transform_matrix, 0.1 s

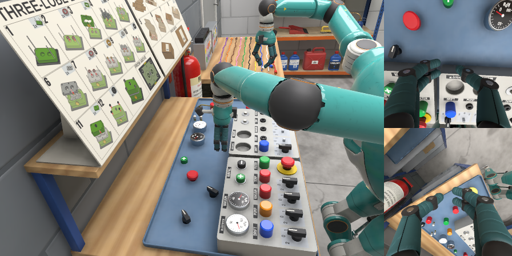R 408 -440 990, 1 0 -100, -86 50 -1, 16, tips 0 -17 146, 12 16 147, -12 16 147. L 545 72 909, 4 0 -100, 0 -100 0, 28, tips 0 23 145, 12 -22 146, -12 -22 146. Base. Camera 460 786 1435, 20 -82 -54, -98 -19 -8
right matrix: -0.503 -0.865 0.007 0.408 -0.865 0.503 -0.004 -0.440 0.000 -0.008 -1.000 0.990; gripper: 0.016; thumb: 0.000 -0.017 0.146; index: 0.012 0.016 0.147; middle: -0.012 0.016 0.147
left matrix: 0.999 0.000 0.041 0.545 0.000 -1.000 -0.003 0.072 0.041 0.003 -0.999 0.909; gripper: 0.028; thumb: 0.000 0.023 0.145; index: 0.012 -0.022 0.146; middle: -0.012 -0.022 0.146
base: 0.000 0.000 0.000

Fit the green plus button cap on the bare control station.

right matrix: -0.502 -0.865 0.006 0.408 -0.865 0.502 -0.003 -0.440 0.000 -0.007 -1.000 0.990
left matrix: 0.998 -0.001 0.066 0.604 0.000 -1.000 -0.012 0.073 0.066 0.012 -0.998 0.892; gripper: 0.029; thumb: 0.000 0.024 0.145; index: 0.012 -0.022 0.147
